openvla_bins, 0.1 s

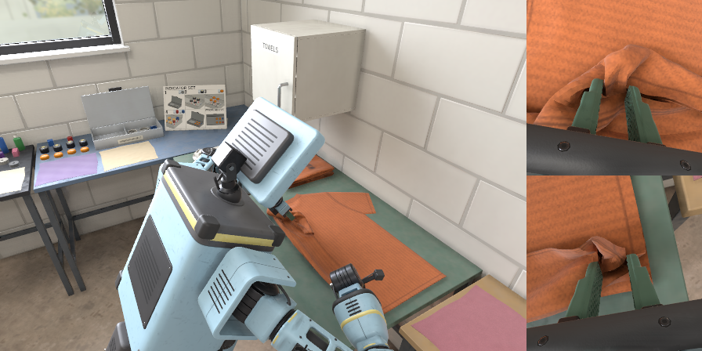R 328 410 1078, 47 58 66, 48 45 -75, 28. L 114 172 1462, 50 56 66, 48 46 -75, 25. Base. Camera 950, -1 -85 -52

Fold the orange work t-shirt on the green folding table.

128 128 128 128 128 128 65 128 128 128 128 128 128 59 128 128 128
